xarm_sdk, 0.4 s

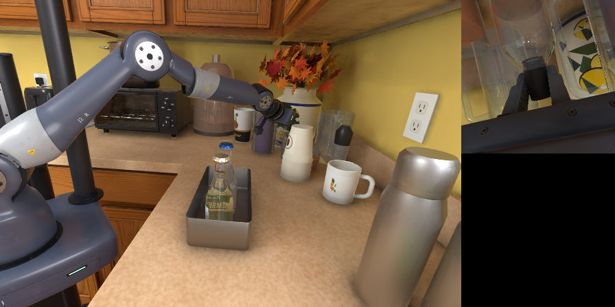R 184 803 1041, 6 86 -51, -100 7 0, 27. Camera 648 79 1226, -70 63 -34, 65 75 5
arm.set_servo_cartesian([184.4, 802.5, 1041.3, 179.8, 59.4, -94.2])
arm.set_gripper_position(209)

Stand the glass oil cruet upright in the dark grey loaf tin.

arm.set_servo_cartesian([187.7, 796.6, 1057.1, 179.7, 59.5, -94.2])
arm.set_gripper_position(0)
